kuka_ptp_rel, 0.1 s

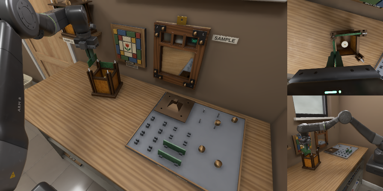R joints -37 64 31 -1 82 20, 687 388 216, 6 2 -100, 30 -95 0, 5. Torso joints 521. Base. Camera 187 -252 596, 64 40 -66, 51 -86 -3

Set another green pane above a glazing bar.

PTP_REL {A1 -0.01, A2 0.24, A3 0.27, A4 0.00, A5 -0.51, A6 0.03}
GRIP(0.0)
